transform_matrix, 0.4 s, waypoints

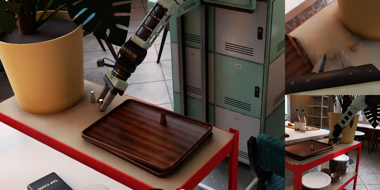R 858 9 28, 55 -31 -78, -49 -87 0, 44. Camera 1838 1106 890, -64 -58 -50, -64 77 -8
matrix: 0.677 -0.494 0.546 0.858 -0.383 -0.870 -0.312 0.009 0.629 0.002 -0.777 0.028; gripper: 0.044

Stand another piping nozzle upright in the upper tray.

matrix: 0.677 -0.494 0.546 0.857 -0.383 -0.870 -0.312 0.009 0.629 0.002 -0.777 0.027; gripper: 0.012
